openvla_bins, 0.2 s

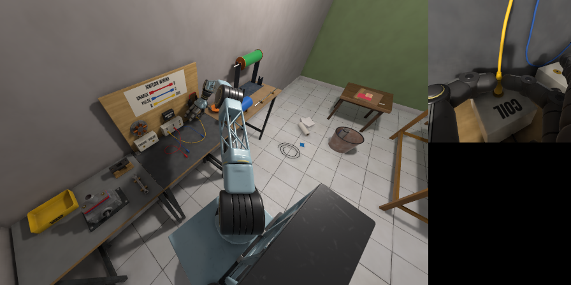R -155 -217 1231, -42 77 48, -58 17 -79, 4, tips 0 -15 158, 30 95 176, 0 12 161, -30 95 176. Base. Camera 830, 0 -66 -75

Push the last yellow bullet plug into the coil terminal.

124 126 130 131 127 130 0 128 128 128 128 128 128 128 128 128 128 128 128 128 128 128
